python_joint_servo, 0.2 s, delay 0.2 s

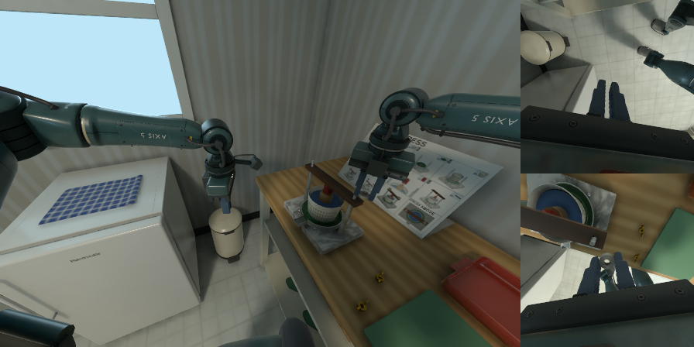R joints 116 39 -110 92 -71 86 76, 491 -191 1104, 0 0 -100, -45 -89 0, 23. L joints 113 39 -114 107 -76 77 -19, 441 164 1044, 1 1 -100, -99 -15 -1, 8. Torso joints 447. Base. Head 10 34. Camera 116 15 1393, 81 14 -56, 17 -99 0
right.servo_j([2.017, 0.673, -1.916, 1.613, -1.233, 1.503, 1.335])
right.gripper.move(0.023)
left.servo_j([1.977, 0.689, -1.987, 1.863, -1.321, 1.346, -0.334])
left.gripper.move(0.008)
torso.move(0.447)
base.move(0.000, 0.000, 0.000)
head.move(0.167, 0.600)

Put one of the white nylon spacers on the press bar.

right.servo_j([2.013, 0.664, -1.913, 1.609, -1.231, 1.502, 1.336])
right.gripper.move(0.001)
left.gripper.move(0.009)
